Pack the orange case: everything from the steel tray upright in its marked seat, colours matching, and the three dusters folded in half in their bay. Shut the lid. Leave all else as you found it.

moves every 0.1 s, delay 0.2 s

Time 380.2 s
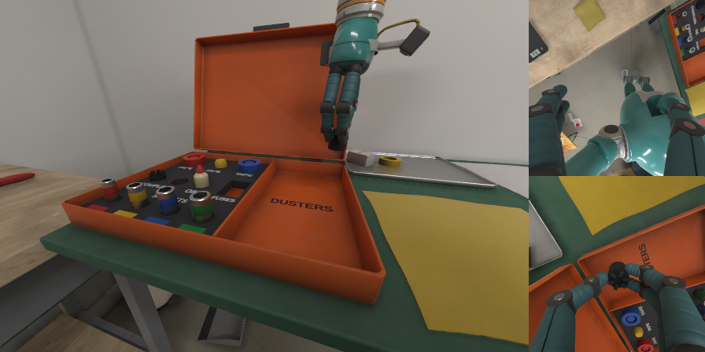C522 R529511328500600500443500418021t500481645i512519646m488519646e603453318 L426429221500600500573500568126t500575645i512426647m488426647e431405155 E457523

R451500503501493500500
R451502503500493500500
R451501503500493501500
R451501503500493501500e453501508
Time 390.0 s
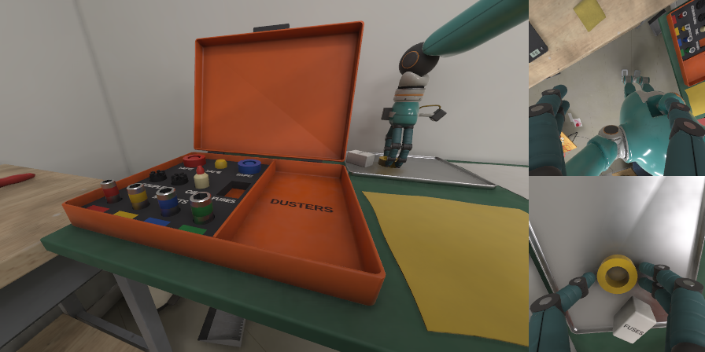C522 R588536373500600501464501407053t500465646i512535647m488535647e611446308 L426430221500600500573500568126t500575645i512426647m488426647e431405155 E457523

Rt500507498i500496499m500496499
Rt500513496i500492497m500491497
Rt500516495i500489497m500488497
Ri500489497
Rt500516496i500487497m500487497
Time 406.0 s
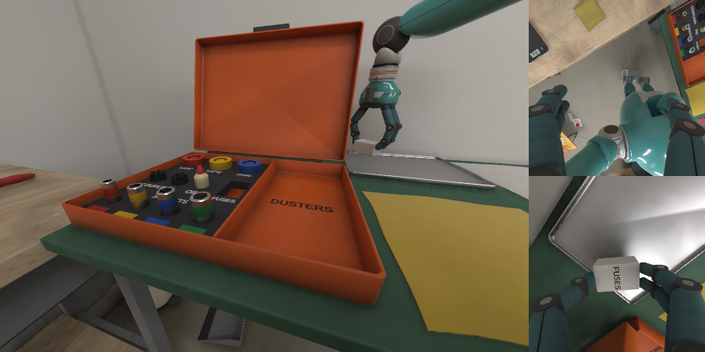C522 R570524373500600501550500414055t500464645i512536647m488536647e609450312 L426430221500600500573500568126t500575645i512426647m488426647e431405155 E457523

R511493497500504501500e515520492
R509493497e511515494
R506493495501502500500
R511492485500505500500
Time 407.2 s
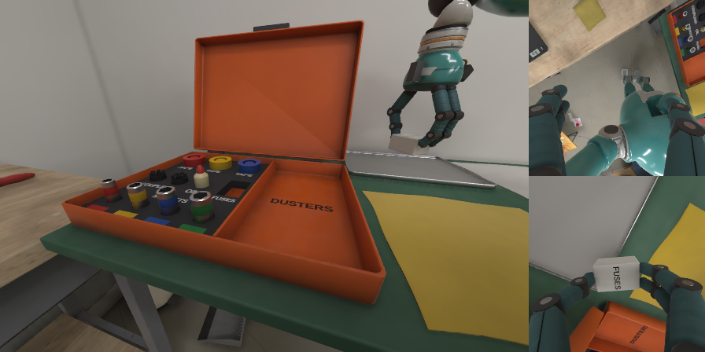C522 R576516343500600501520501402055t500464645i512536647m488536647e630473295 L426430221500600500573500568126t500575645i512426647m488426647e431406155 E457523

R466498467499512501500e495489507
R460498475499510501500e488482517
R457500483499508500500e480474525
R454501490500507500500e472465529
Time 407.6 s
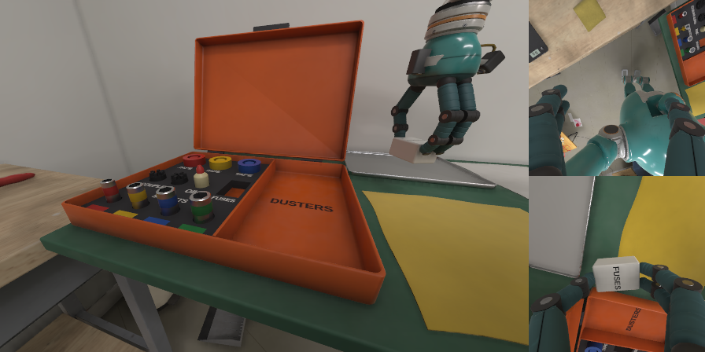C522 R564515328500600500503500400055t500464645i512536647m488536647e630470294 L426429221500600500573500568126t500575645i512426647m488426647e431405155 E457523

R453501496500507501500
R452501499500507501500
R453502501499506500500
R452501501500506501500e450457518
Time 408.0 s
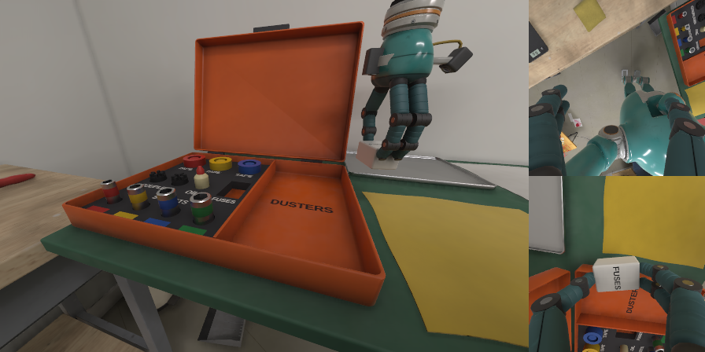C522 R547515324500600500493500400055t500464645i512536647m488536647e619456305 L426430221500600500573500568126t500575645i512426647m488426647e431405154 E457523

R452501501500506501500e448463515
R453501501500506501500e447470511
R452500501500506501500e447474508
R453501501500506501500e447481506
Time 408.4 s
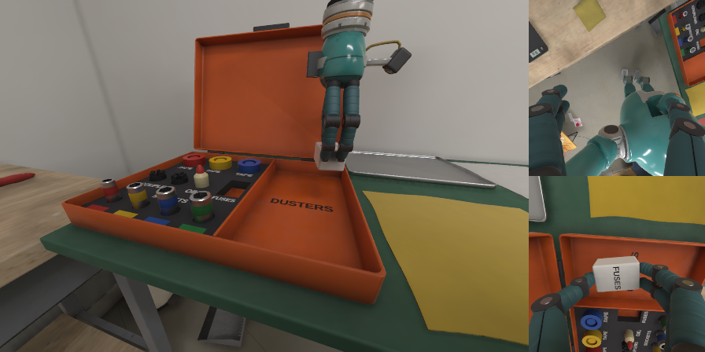C522 R524516324501600500483500401055t500464645i512536647m488536647e597437313 L426430221500600500573500568126t500575645i512426647m488426647e431405155 E457523

R453501500501506501500e449487504 Le498501501
R456502500501506501500
R460503500500505501500e459499502
R467508500500503500500e470516510
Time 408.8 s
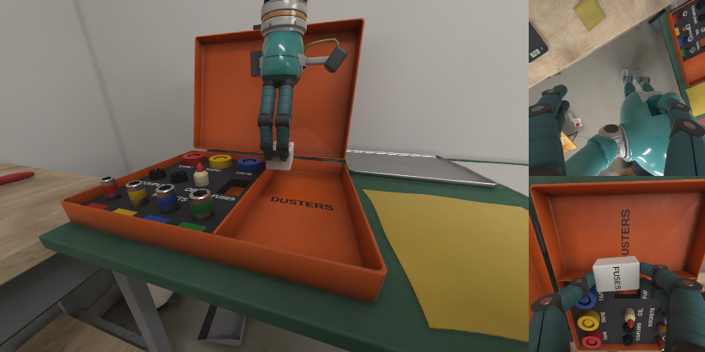C522 R506516324501600500475500403055t500464645i512536647m488536647e573427316 L426429221500600500573500568126t500575645i512426647m488426647e430405155 E457523

R473511500500502500500e485535519
R482514500e494540520
R492509502500501501500e500526511
Re503509503
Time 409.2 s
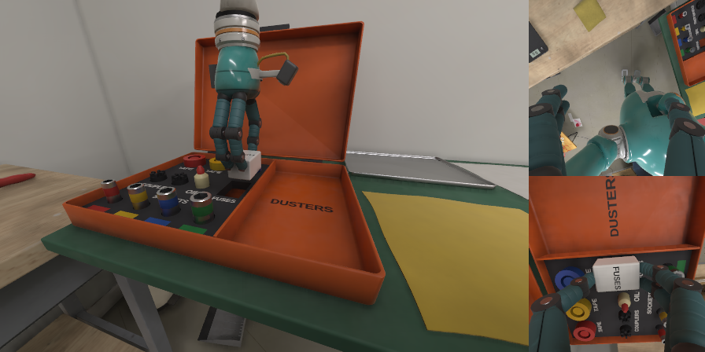C522 R489521323501600499469500405055t500464645i512536647m488536647e560434320 L426430221500600500573500568126t500575645i512426647m488426647e431406155 E457523

R500499499
hold
hold
hold
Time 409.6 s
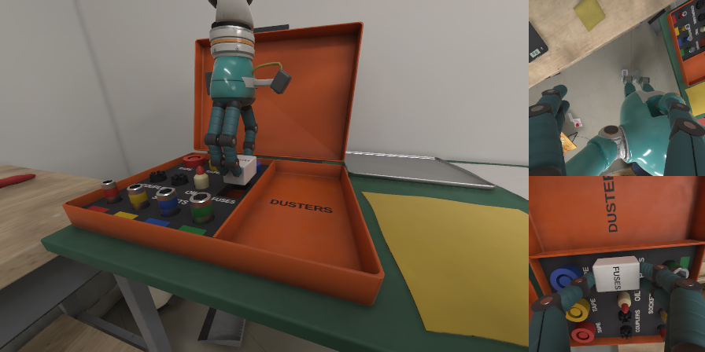C522 R488522323500600500469500405055t500464645i512536647m488536647e559442323 L426430221500600500573500568126t500575645i512426647m488426647e431406155 E457523

hold
hold
R503500499 B502501500
R506500498 B505503500
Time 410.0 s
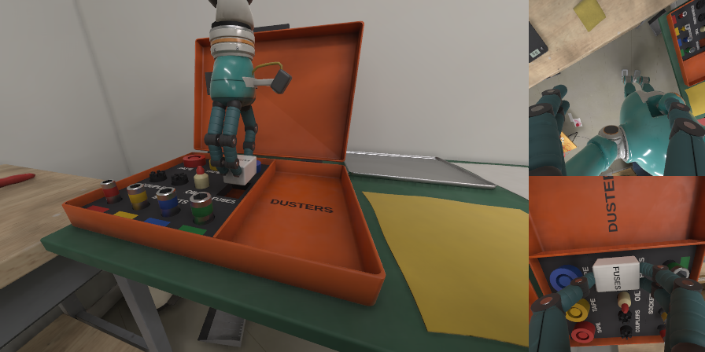C522 R488522323500600500469500405055t500464645i512536647m488536647e559441323 L426430221500600500573500568126t500575645i512426647m488426647e431406155 E457523

R508500498 B508505500
R509500497 B510506500
R511500497 B511507500
R513500496 B511507500
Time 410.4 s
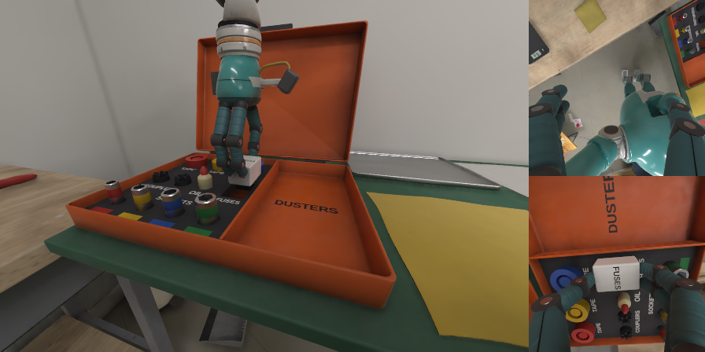C522 R491522323500600500469500405055t500464645i512536647m488536647e562441322 L426430221500600500573500568126t500575645i512426647m488426647e431406155 E457523

R512500497 B511506500
R510500497 B509505500
R508500498 B507504500
hold
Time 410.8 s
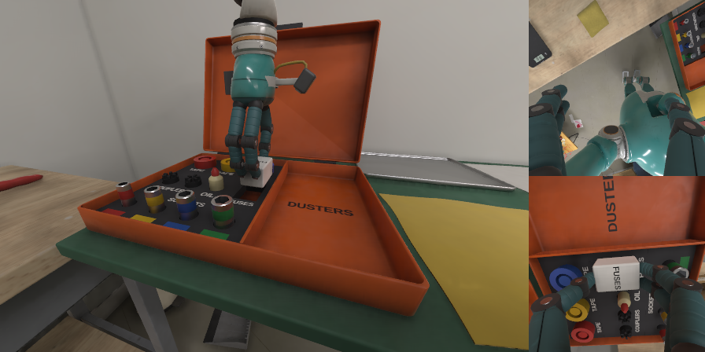C522 R496522321500600500469500405055t500464645i512536647m488536647e567441322 L426430221500600500573500568126t500575645i512426647m488426647e431406155 E457523

R502499499
hold
hold
hold
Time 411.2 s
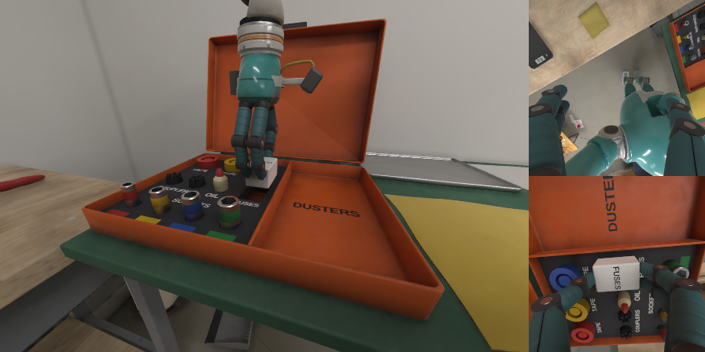C522 R498522321500600500469500405055t500464645i512536647m488536647e569440322 L426430221500600500573500568126t500575645i512426647m488426647e431406155 E457523

hold
R499500500
R498501500e497496499
R497503500e494495498
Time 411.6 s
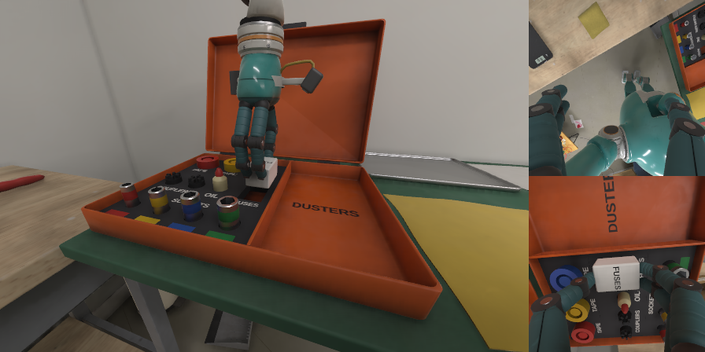C522 R498522321500600500469500405055t500464645i512536647m488536647e569440322 L426430221500600500573500568126t500575645i512426647m488426647e431406155 E457523

R495505500e492496499
R494504501e492496499
R495506501e492499500
R496502501e494496498
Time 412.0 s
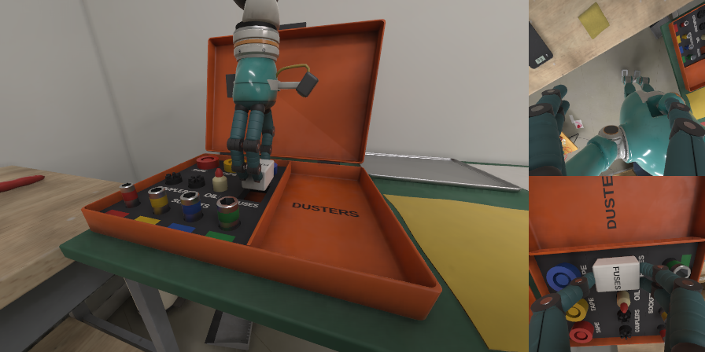C522 R496524321500600500469500405055t500464645i512536647m488536647e566439322 L426430221500600500573500568126t500575645i512426647m488426647e431406155 E457523

R498502500e495496498
Re497497499
hold
hold
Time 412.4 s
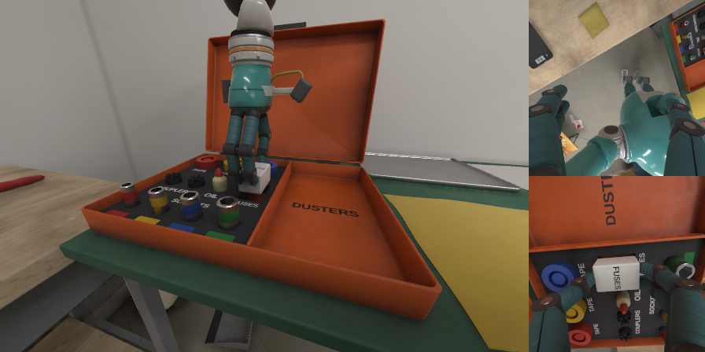C522 R495525321500600500469500405055t500464645i512536647m488536647e563438321 L426430221500600500573500568126t500575645i512426647m488426647e431406155 E457523

hold
hold
R500501500
R499503500e497497498
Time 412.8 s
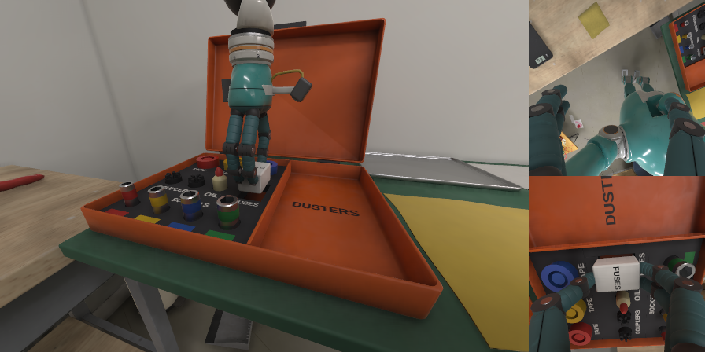C522 R495525321500600500469500405055t500464645i512536647m488536647e563437321 L426430221500600500573500568126t500575645i512426647m488426647e431406155 E457523

R499504500e496496498
R499504500e496496498
R501506500
R500504500
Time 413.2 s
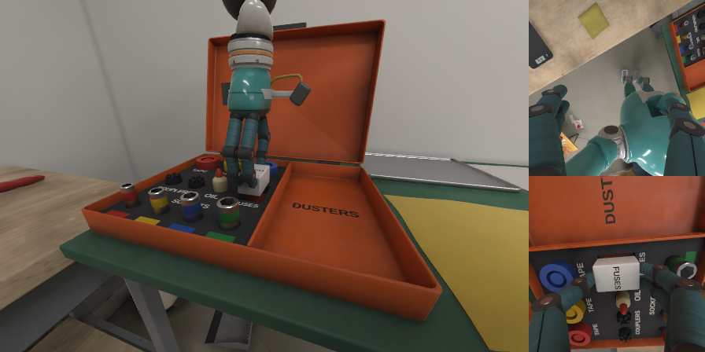C522 R494526321500600500469500405055t500464645i512536647m488536647e562436320 L426430221500600500573500568126t500575645i512426647m488426647e431406154 E457523

R500505500
R500505500
R500505500
R500505500
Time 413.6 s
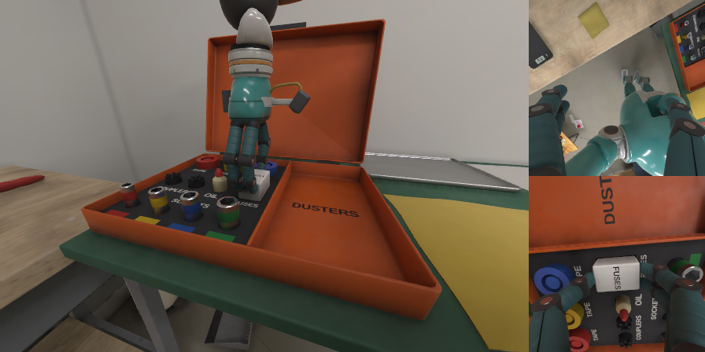C522 R494529321500600500469500405055t500464645i512536647m488536647e561436321 L426430221500600500573500568126t500575645i512426647m488426647e431406155 E457523

R500505500
R500505500
R500504500
R500503500
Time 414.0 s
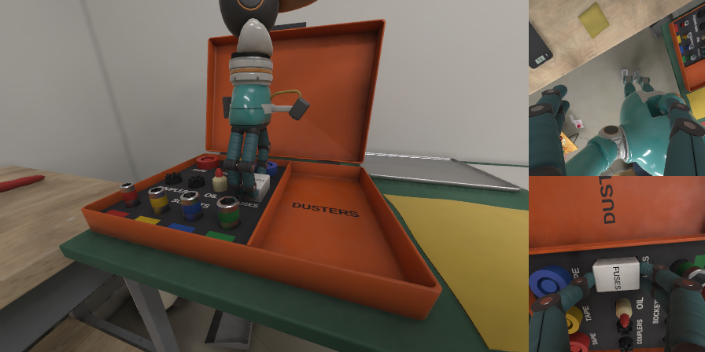C522 R495531321500600500469500405055t500464645i512536647m488536647e560437321 L426430221500600500573500568126t500575645i512426647m488426647e431406155 E457523

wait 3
Rt500507499i500494499m500494499
Rt500499500i500499500m500499500
Rt500499500i500502500m500502500
Rt500498500i500503500m500503500
Rt500497500i500504500m500504500
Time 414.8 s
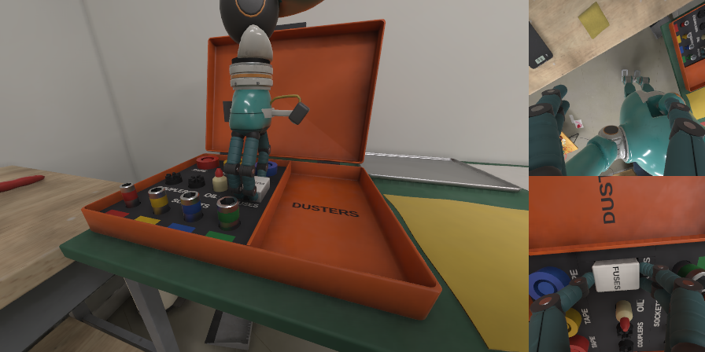C522 R495532321500600500469500405057t500462645i512536647m488537647e560438321 L426430221500600500573500568126t500575645i512426647m488426647e431406155 E457523

Rt500495500i500504500m500504500
Rt500497500
Rm500501500
hold
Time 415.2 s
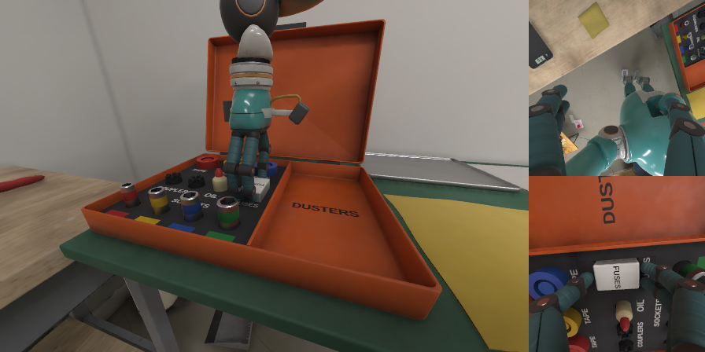C522 R495532321500600500469500405065t500458645i512540647m488541647e560438321 L426430221500600500573500568126t500575645i512426647m488426647e431406155 E457523

hold
R500496500t500492500i500508500m500508500
R500491500t500483500i500517500m500516500
R501484499t500481500i500519500m500519500e508497499
R502477499e511495498
R506471500500501500500e516492496
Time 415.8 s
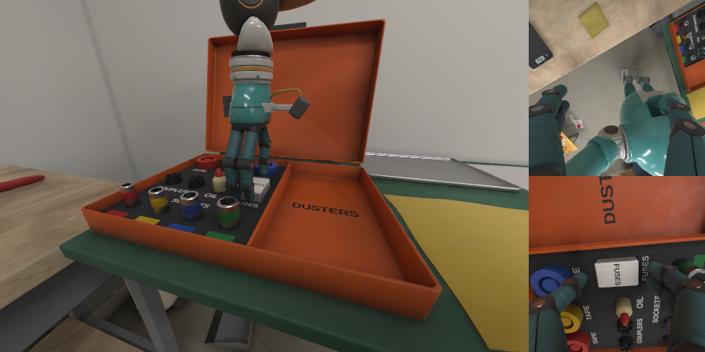C522 R495530321500600500469500405081t500450646i512549647m488549647e561437321 L426430221500600500573500568126t500575645i512426647m488426647e431406155 E457523

R512468499500503500500e521491495
R524476499500509500500
R535488499500516500500
R542492499500519500500
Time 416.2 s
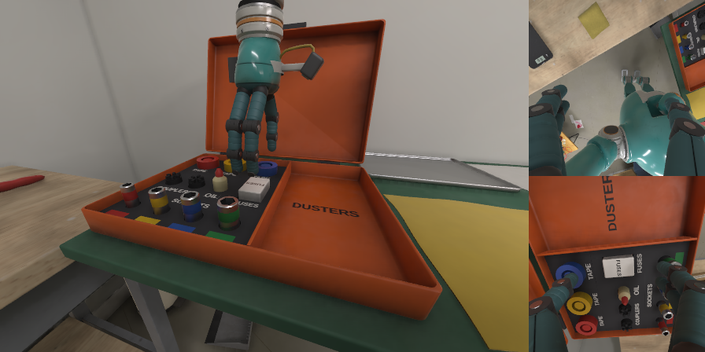C522 R499517321500600500465500406107t500438646i512561647m488561647e568434319 L426430221500600500573500568126t500575645i512426647m488426647e431406155 E457523

R545495498500519500500e545504490
R545497498500520500500
R544497498500520499500
R544497499500519499500
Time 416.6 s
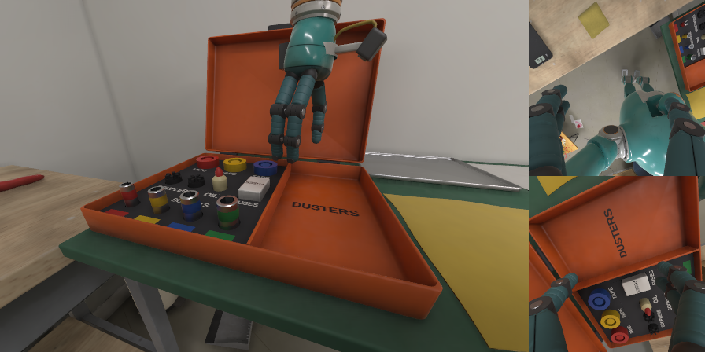C522 R517514320499600500441500419107t500437646i512561647m488562647e586435316 L426430221500600500573500568126t500575645i512426647m488426647e431406155 E457523

R545497499500519500500
R545497499500519500500
R545497499500519499500
R544497499499519499500e537532475
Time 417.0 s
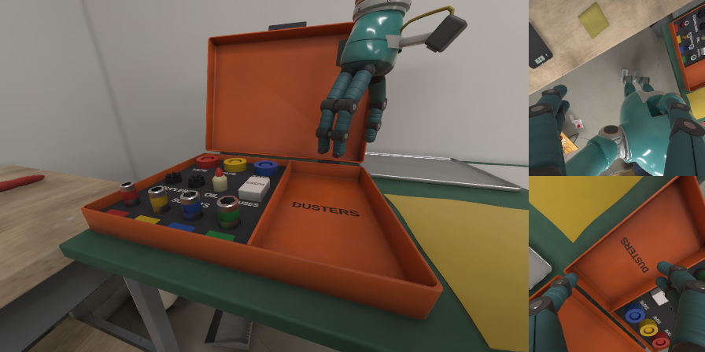C522 R536512320499600500420500440107t500437646i512561647m488562647e608445310 L426430221500600500573500568126t500575645i512426647m488426647e431406155 E457523

R544497500499520499500e535529471
R545498502500520499500e530527469
R543499504500519499500e527525469
R539499505500519499500e521520472
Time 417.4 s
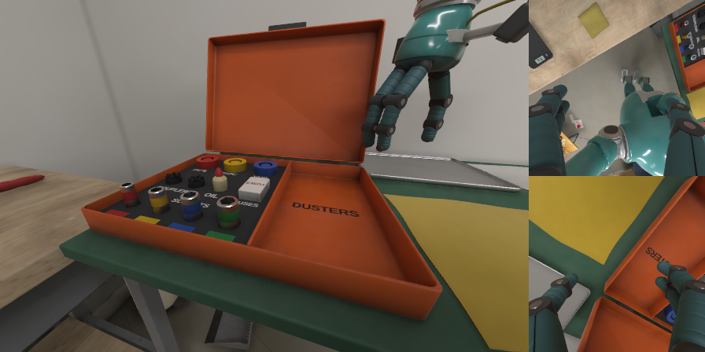C522 R555511320500600500406499465107t500437646i512561647m488562647e625460299 L426430221500600500573500568126t500575645i512426647m488426647e431406155 E457523

R533500505500519499500e515514477
R528501505501519498500e510509482
R524500506501519498500
R523501506501519499500
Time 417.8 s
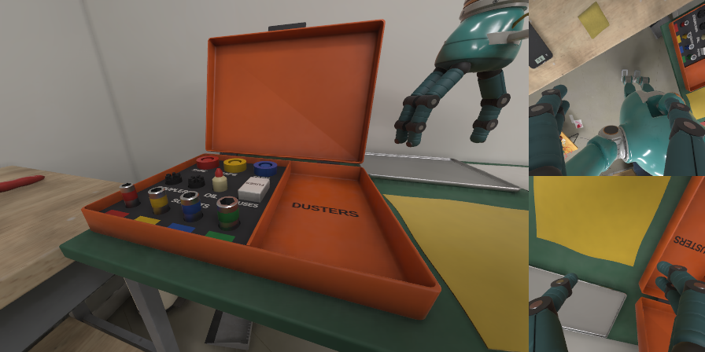C522 R572511322500600500400500494107t500437646i512561647m488562647e634469287 L426430221500600500573500568126t500575645i512426647m488426647e431406155 E457523

R523501506501519499500
R523501506500520498500
R522501507500519498500
R522502508501519499500
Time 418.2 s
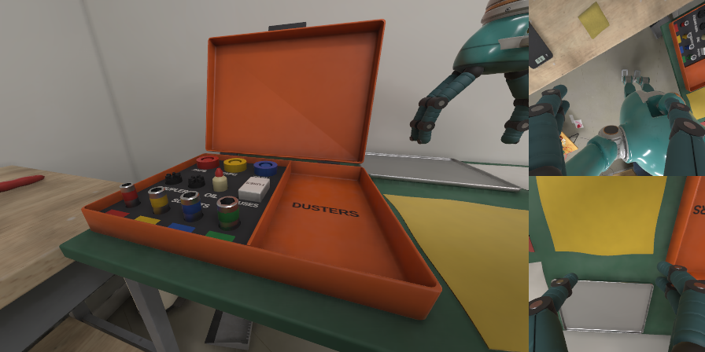C522 R582511324502600501403502522107t500437646i512561647m488562647e637472280 L426430221500600500573500568126t500575645i512426647m488426647e431406155 E457523

R523502509501519499500
R523502508501519499500
R523502509501519499500
R522502509501519498500e502497494
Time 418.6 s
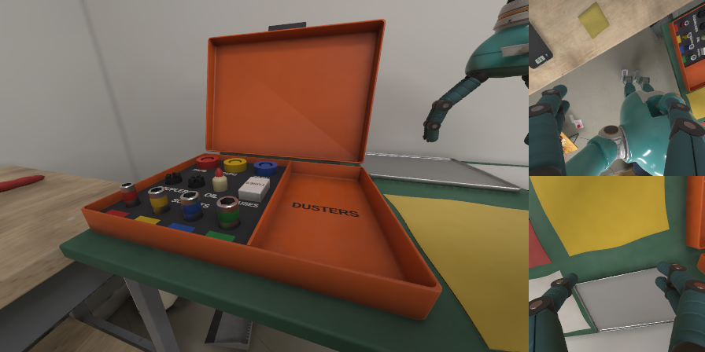C522 R592512328504600500413503549107t500437646i512561647m488562647e639473276 L426430221500600500573500568126t500575645i512426647m488426647e431406155 E457523

R522502509501519498500e502496494
R522502509501519499500
R522502509501519499500
R522502509501519499500
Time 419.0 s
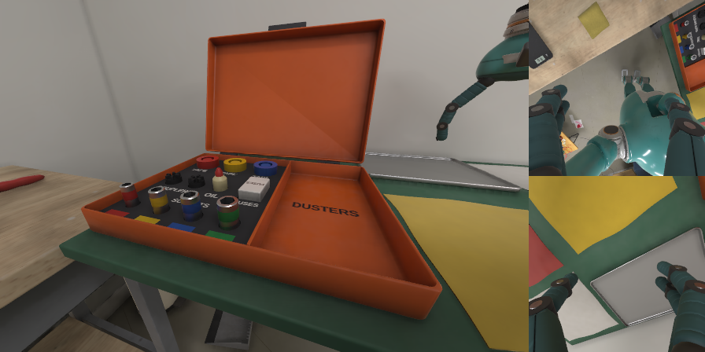C522 R601513332506600500431504572107t500437646i512561647m488562647e640473273 L426430221500600500573500568126t500575645i512426647m488426647e431406155 E457523

R521503509501519499500
R520504509501519498500
R520504509501520498500
R519504509501519499500
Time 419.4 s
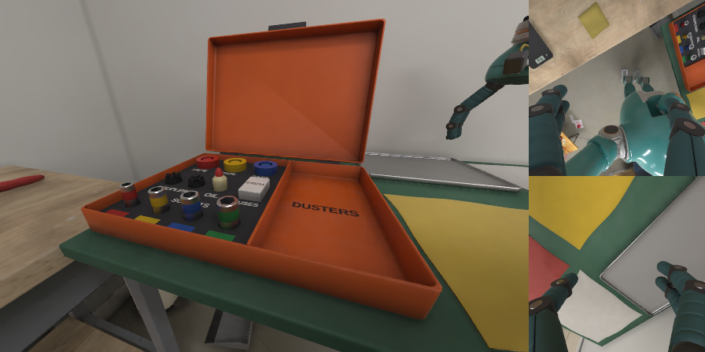C522 R611514336507600499455504589107t500437646i512561647m488562647e641473272 L426430221500600500573500568126t500575645i512426647m488426647e431406155 E457523

R519505510501519499500e499504504
R523507512501519498500
R527509515501519498500
R529512517501519497500
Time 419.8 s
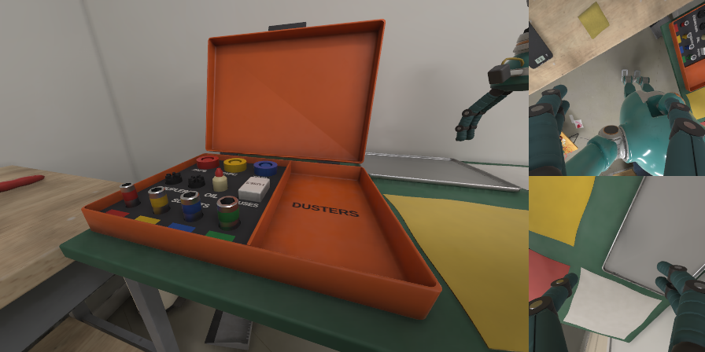C522 R619516340508600498483504598107t500437646i512561647m488562647e640474273 L426430221500600500573500568126t500575645i512426647m488426647e431406155 E457523

R528514519502519497500
R524515518502517497500
R521514516502515498500
R518512514502513498500
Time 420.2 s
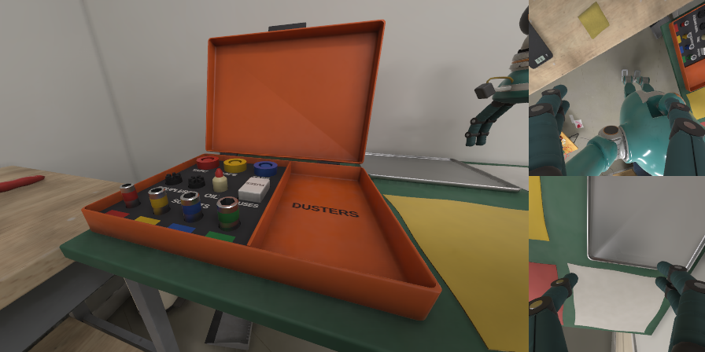C522 R630521347511599497508503600107t500437646i512561647m488562647e639474276 L426430221500600500573500568126t500575645i512426647m488426647e431406155 E457523

R516510512502512498500
R512508509501510498500
R510507508501507499500
R507505506501505499500
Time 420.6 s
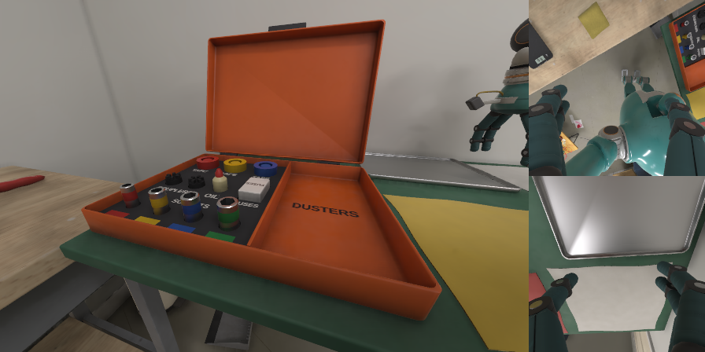C522 R639527354513599496531500595107t500437646i512561647m488562647e637475281 L426430221500600500573500568126t500575645i512426647m488426647e431406155 E457523

R504503503501503499500
hold
R501500500500501500500
hold
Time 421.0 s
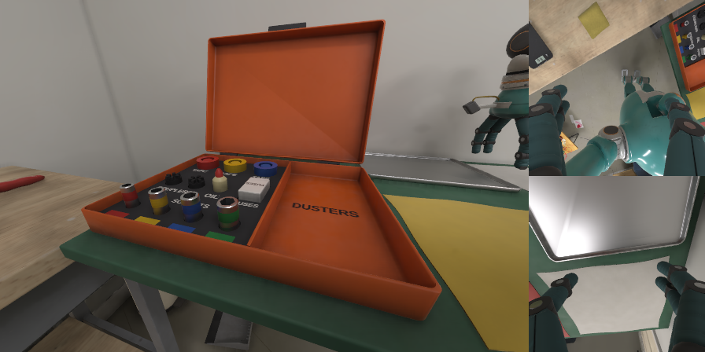C522 R642529356514599496537498593107t500437646i512561647m488562647e636476283 L426430221500600500573500568126t500575645i512426647m488426647e431406155 E457523

hold
R499502500
R499503500
R500506500
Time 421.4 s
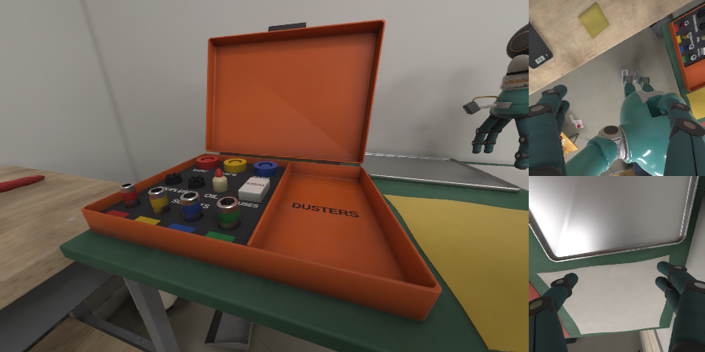C522 R642529356514599496538499593107t500437646i512561647m488562647e636476284 L426430221500600500573500568126t500575645i512426647m488426647e431406155 E457523

R500508500
R500508500
R500508500
R500509500
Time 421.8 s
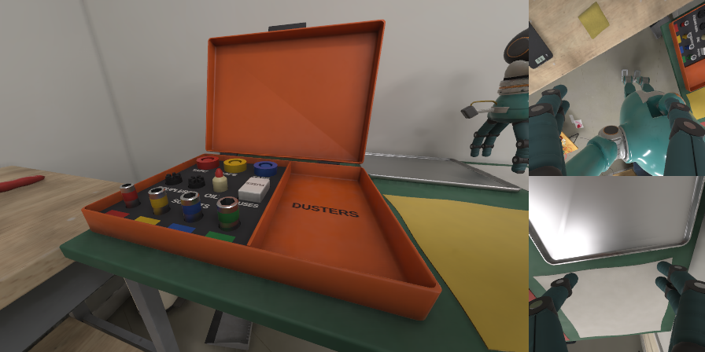C522 R642532356514599496538499593107t500437646i512561647m488562647e636477283 L426430221500600500573500568126t500575645i512426647m488426647e431406155 E457523

R500509500
R500508500
R500508500
R500506500
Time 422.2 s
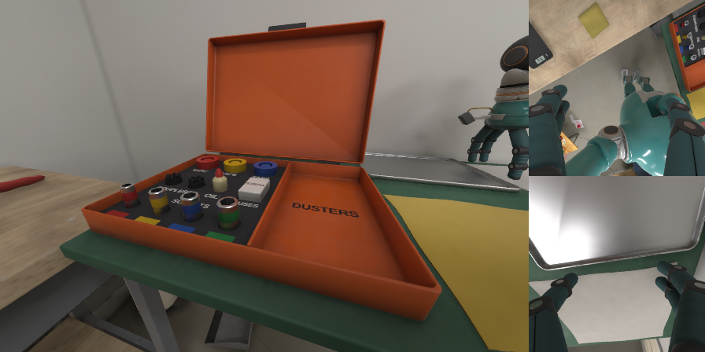C522 R642535356514599496538499593107t500437646i512561647m488562647e636478283 L426430221500600500573500568126t500575645i512426647m488426647e431406155 E457523

R501504500
hold
hold
hold
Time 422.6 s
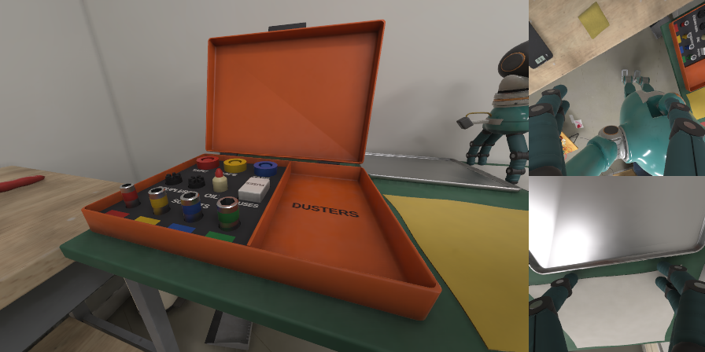C522 R642538356514599496538499593107t500437646i512561647m488562647e636479283 L426430221500600500573500568126t500575645i512426647m488426647e431406155 E457523

R498500501
R497500501
R495500502e499496502
R493500502
R490500502
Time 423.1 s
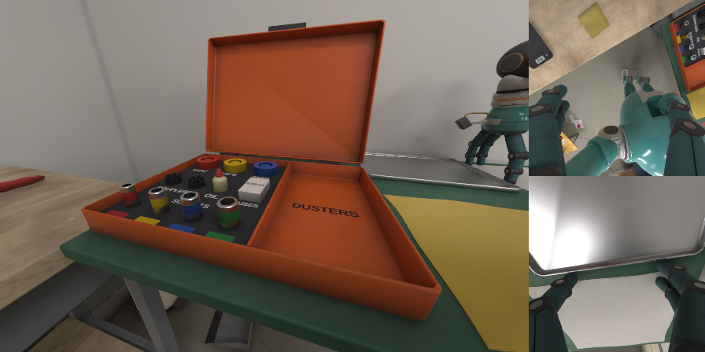C522 R641538356514599496538499593107t500437646i512561647m488562647e636479284 L426430221500600500573500568126t500575645i512426647m488426647e431406155 E457523

R487499504
R485500505t500499500
R483500505i500501500
R482500505
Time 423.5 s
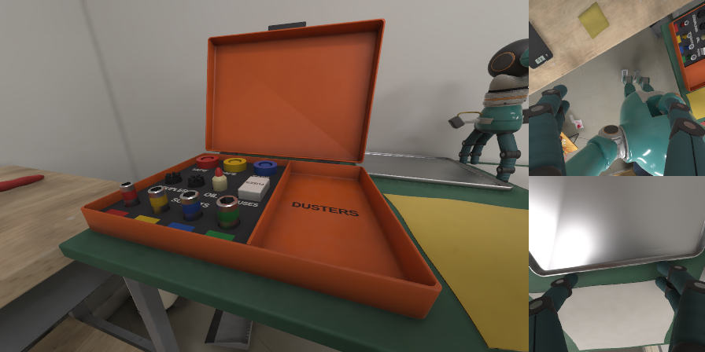C522 R637537357514599496537499593107t500437646i512561647m488562647e635478285 L426430221500600500573500568126t500575645i512426647m488426647e431406155 E457523

R481500506
R480500506
R479500506
R479500506
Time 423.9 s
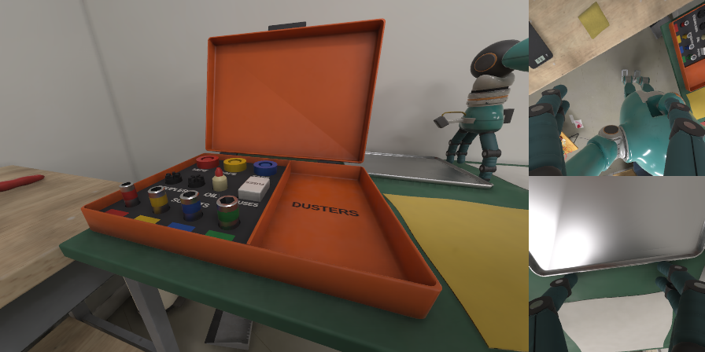C522 R629537359514599496538499593108t500437646i512562647m488562647e633478288 L426430221500600500573500568126t500575645i512426647m488426647e431406155 E457523

R480500506
R480500506
R480500506
R479500506t500500499i500500499
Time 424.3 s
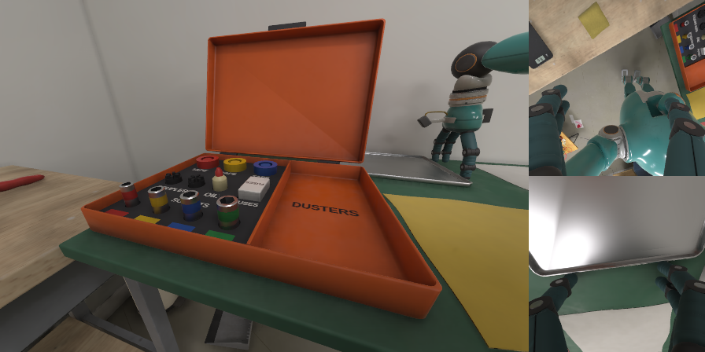C522 R621537362514599496538499593108t500437646i512562647m488562647e631478291 L426430221500600500573500568126t500575645i512426647m488426647e431406155 E457523

R479500506
R480500506e494494509
R480500506
R480500505t500499500
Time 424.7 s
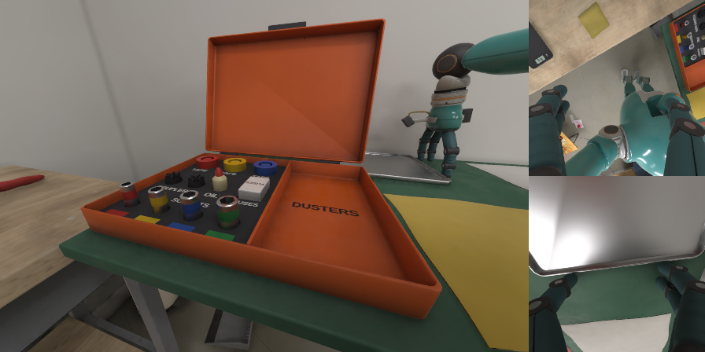C522 R612537364514599496538499593108t500437645i512562646m488562647e629477296 L426430221500600500573500568126t500575645i512426647m488426647e431406155 E457523

R481501505i500500501
R482501505
R483500505t500500501
R485500505
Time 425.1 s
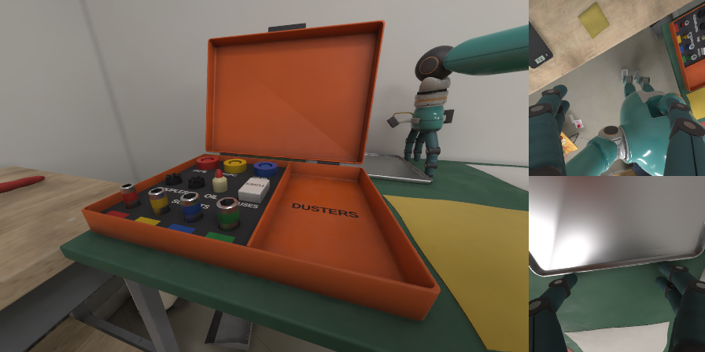C522 R604538366514599496538499593108t500437645i512562646m488562647e626475300 L426430221500600500573500568126t500575645i512426647m488426647e431406155 E457523

R487501504
R489501503
R491501503
R493501502i500499500
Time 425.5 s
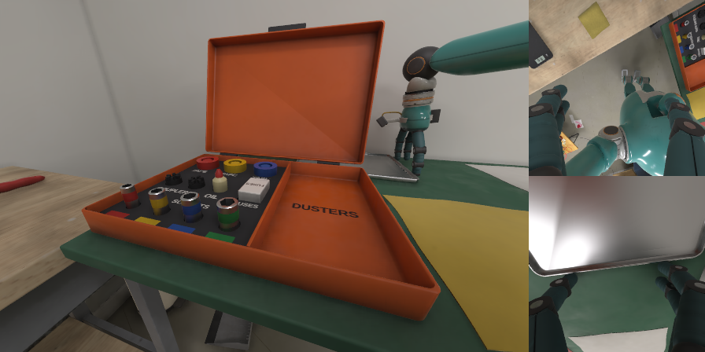C522 R598538368514599495538499593108t500437646i512563647m488562647e623475303 L426430221500600500573500568126t500575645i512426647m488426647e431406155 E457523

R496501501
hold
hold
R502498500t500504500i500495500m500497500
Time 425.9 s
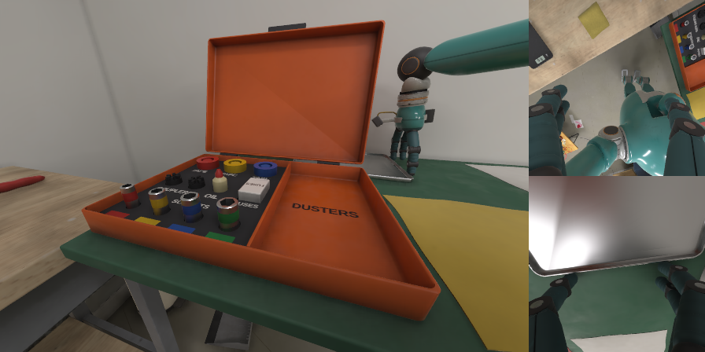C522 R596538369514599495538499593108t500437646i512562647m488562647e621474305 L426430221500600500573500568126t500575645i512426647m488426647e431406155 E457523

R505495498501499500500t500512500i500488500m500489500
R509489495501498501500i500488500m500489500
R511482492500496502500t500508500i500488500m500489500
R512473489499493503500t500505500i500488500m500489500
R511467486499489503500t500504500i500488500m500489500
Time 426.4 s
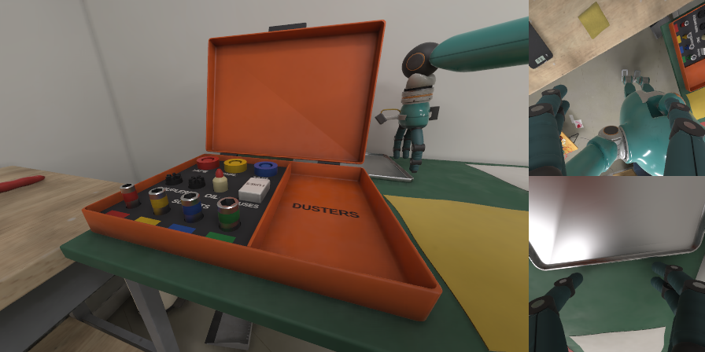C522 R597535368513599497536498593090t500446646i512553647m488553647e623474303 L426430221500600500573500568126t500575645i512426647m488426647e431406155 E457523

R509467481500486504500t500506500i500488500m500488500e514499481
R507471478500485504500t500508500i500489500m500488500e514493480
R504479478499483502500t500509500i500495500m500495500e512488481
R501485479499481501500t500509500i500496500m500495500e510491483
